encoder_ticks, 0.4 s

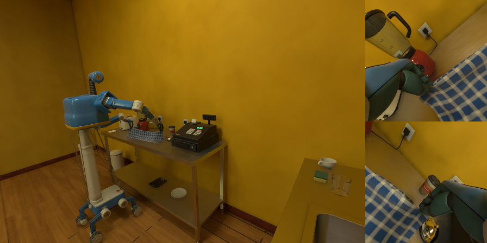R joints 49 76 -80 92 34 -19 62, 612 -368 106, 15 2 -99, 98 15 15, 0, tips 14 38 126, 21 50 125, 6 49 126. L joints 8 18 -29 115 -12 -78 45, 525 128 106, 15 2 -99, -98 -15 -15, 0, tips 13 -40 125, 22 -50 125, 6 -51 126. Torso joints 827. Base. Camera -688 -1903 656, 72 65 -22, 66 -75 -6
2602,2909,1143,3100,2438,1827,2750,0,14,38,126,21,50,125,6,49,126,2134,2252,1715,3356,1912,1157,2556,0,13,-40,125,22,-50,125,6,-51,126,827,0,0,2048

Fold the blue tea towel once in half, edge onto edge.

2623,2914,1116,3105,2437,1829,2763,0,19,73,110,19,29,116,5,37,120,2136,2251,1715,3360,1916,1145,2553,0,19,-72,110,19,-30,116,5,-40,120,829,0,0,2048
